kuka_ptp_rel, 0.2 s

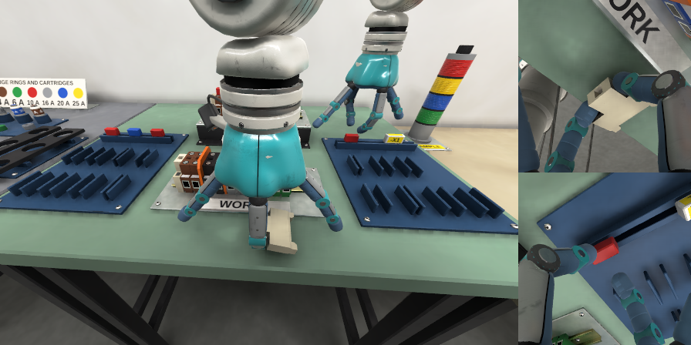R joints 91 32 -95 64 -76 72 29, 566 -142 57, 0 0 -100, -95 -31 -1, 22, tips 0 -18 123, 96 0 108, 0 17 123, -90 0 114. L joints 100 25 -101 114 -91 61 111, 309 29 26, 0 0 -100, 100 6 0, 22, tips 0 18 122, 91 0 113, 0 -17 122, -86 0 116. Torso joints 454. Base. Head 7 36. Camera 164 11 207, 80 10 -59, 13 -99 0

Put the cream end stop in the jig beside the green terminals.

R: GRIP(22.1)
L: PTP_REL {A1 0.54, A2 -0.75, A3 0.87, A4 -0.80, A5 1.07, A6 0.58, A7 -0.19}
L: GRIP(18.8)
